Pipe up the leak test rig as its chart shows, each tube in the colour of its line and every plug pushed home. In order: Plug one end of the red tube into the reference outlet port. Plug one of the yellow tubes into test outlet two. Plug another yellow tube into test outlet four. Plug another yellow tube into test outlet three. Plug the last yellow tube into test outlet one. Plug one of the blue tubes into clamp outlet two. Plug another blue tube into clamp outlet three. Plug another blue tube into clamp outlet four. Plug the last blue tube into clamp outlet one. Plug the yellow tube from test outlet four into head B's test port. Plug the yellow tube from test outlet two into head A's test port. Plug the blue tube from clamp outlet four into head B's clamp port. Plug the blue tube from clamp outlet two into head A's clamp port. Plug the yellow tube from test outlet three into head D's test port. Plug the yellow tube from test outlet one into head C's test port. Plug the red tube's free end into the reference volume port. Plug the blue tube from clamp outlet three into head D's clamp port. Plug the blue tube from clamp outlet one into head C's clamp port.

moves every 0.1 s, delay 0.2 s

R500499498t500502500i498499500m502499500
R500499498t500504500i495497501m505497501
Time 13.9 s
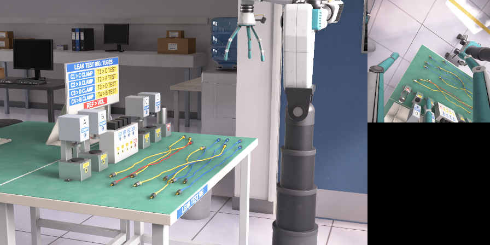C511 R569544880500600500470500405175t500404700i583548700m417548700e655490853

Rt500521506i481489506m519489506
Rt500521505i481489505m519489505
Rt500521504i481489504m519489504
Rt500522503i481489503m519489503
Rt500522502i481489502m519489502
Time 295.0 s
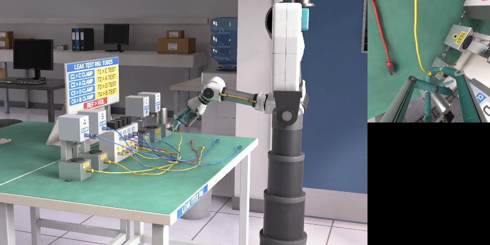C511 R487627871438572531435430531037t500553654i510504699m489503699e610584799

R488511505
hold
hold
hold
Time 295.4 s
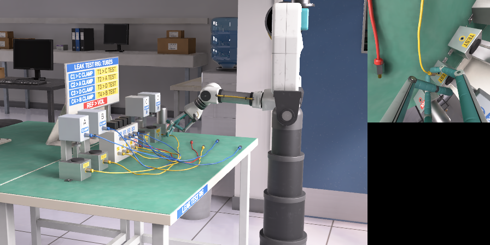C511 R482633875435572524432431524037t500553654i510504699m489503699e607579807

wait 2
R497499499
R494499500
R492499501
R493498501
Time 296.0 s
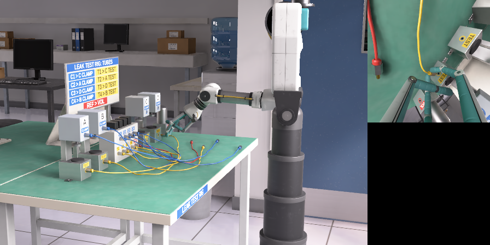C511 R481634875435572524432431524037t500553654i510504699m489503699e606579807

R495498500
R496498500
R497497500
R497497501
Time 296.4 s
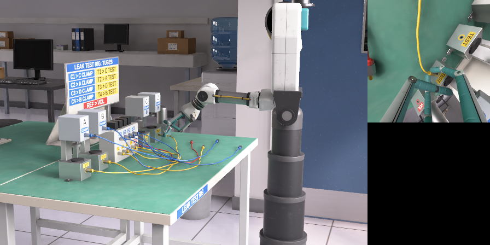C511 R479634875435572524432431524037t500553654i510504699m489503699e604579808

R497497501
R496497501
hold
hold
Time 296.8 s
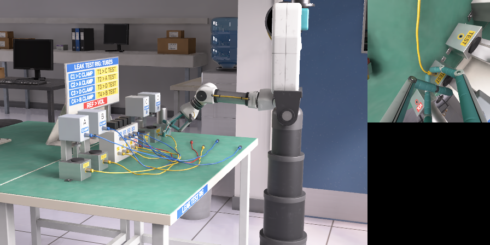C511 R478633876435572524432431524037t500553654i511503699m490502698e602579808

hold
Ri487498497m512499497
Ri483499496m518500496
R499498499i480502495m520504495
Ri478503493m522503494
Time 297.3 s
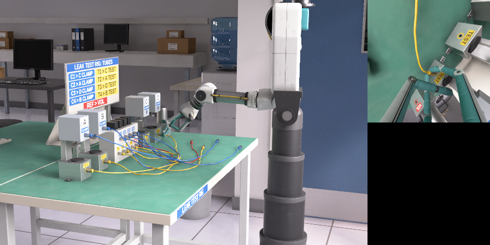C511 R477633876435572524432431524036t500553654i511501698m490500698e602579809

Ri477502492m523502492
Ri477502492m523502492
hold
hold
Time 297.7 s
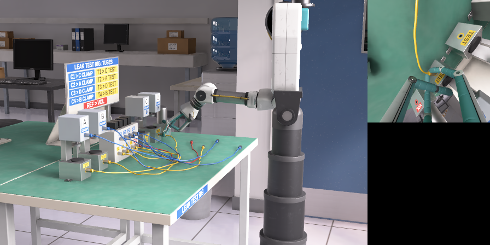C511 R477633876435572524432431525034t500553654i508503698m492500699e602579808

hold
hold
hold
R496497501
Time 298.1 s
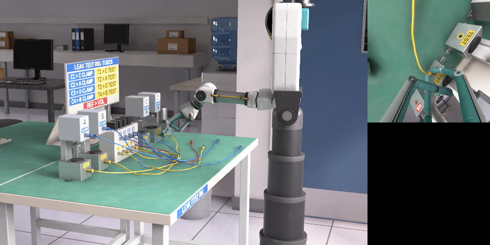C511 R477633876435572524432431524034t500553654i509504698m492500698e602579808

R493497502
R491497503
R490496504501500501500
R488496504
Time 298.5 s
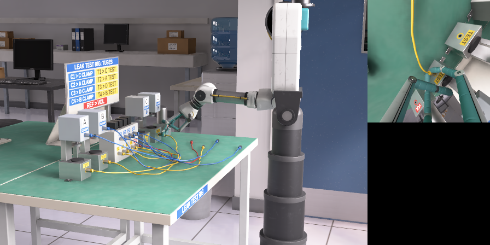C511 R476633876435572524432431524035t500553654i510504698m492500698e601579809

R488496504
R487496504
R487496504i487500498m509505499
R490496503500500501500i484503498m514508498
